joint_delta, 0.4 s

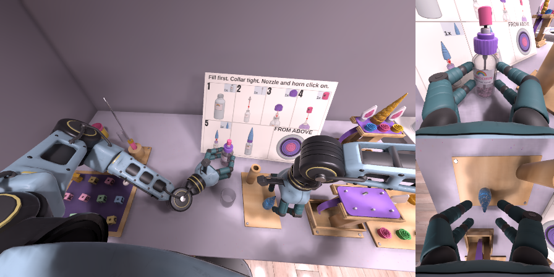R joints 109 45 -120 132 -91 69 -109, 334 -133 76, 0 -1 -100, 97 23 -1, 41, tips 18 -28 131, 19 29 131, -19 28 131, -19 -29 131. L joints 62 43 -123 120 -53 -69 -152, 443 52 47, 89 -44 -12, -44 -90 0, 35, tips 19 26 130, 19 -25 130, -19 -25 130, -19 26 130. Torso joints 625. Base. Head 17 52. Camera 125 22 558, 59 18 -79, 29 -96 0

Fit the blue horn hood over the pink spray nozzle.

R443483465478420456515501t500500500i500501500m500501500r500500500 L499499500499499500500485t500482495i500527489m500528489r500471488 B500500500
